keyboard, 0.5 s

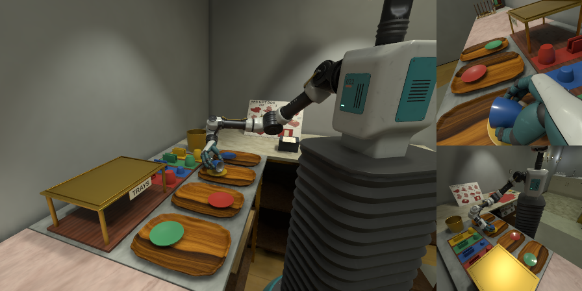R -1 397 874, 50 64 -58, -76 0 -65, 44, tips 15 16 124, 24 75 125, 6 74 125, -10 43 56, -22 42 51. Base. Camera 445, 1 32 95, 100 -2 0

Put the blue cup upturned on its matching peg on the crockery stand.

> a36 r32 s2 i12 q5 j17 x14 thumb -2 -14 6 index 0 7 3 middle 1 7 3
